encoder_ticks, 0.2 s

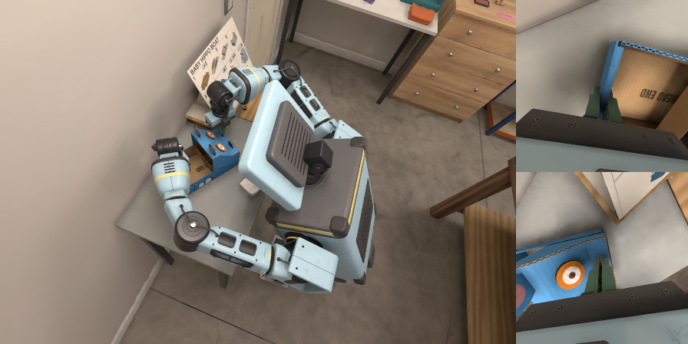R joints 144 34 -95 94 -71 96 -89, 522 -159 998, -1 -1 -100, -50 -87 1, 3. L joints 133 12 -99 66 -78 88 23, 612 66 906, 0 0 -100, -50 -87 0, 9. Torso joints 329. Base. Camera 227 457 1881, 8 -49 -87, -93 -36 12
3681,2430,972,3122,1235,3145,1035,3,3560,2186,922,2801,1163,3053,2310,9,329,0,0,2048

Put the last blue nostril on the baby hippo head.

3673,2434,971,3125,1231,3136,1033,0,3560,2187,922,2801,1163,3052,2308,0,329,0,0,2048
